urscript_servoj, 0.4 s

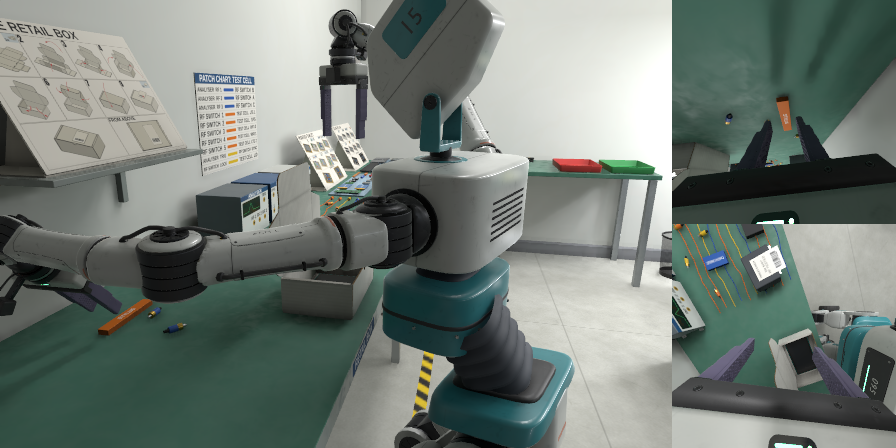R joints 145 23 -106 68 -45 114 -33, 413 -151 363, 0 0 -100, -99 14 0, 108. L joints 87 63 -83 48 -51 85 -82, 565 444 63, 28 -63 -73, 91 41 0, 44. Torso joints 226. Base. Camera -327 853 461, 58 -77 -26, -80 -60 -1
servoj([2.5243, 0.3945, -1.8515, 1.1953, -0.7817, 1.9887, -0.5800]) # right
rq_move(40) # right
servoj([1.5129, 1.1019, -1.4562, 0.8444, -0.8854, 1.4809, -1.4271]) # left
rq_move(166) # left
set_torso([0.226])
set_base([0.000, 0.000, 0.0000])

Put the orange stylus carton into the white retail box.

servoj([2.5243, 0.3930, -1.8513, 1.1922, -0.7816, 1.9903, -0.5809]) # right
servoj([1.4880, 1.0776, -1.5285, 0.8960, -0.8372, 1.3706, -1.4239]) # left
set_base([0.000, 0.000, 0.0001])
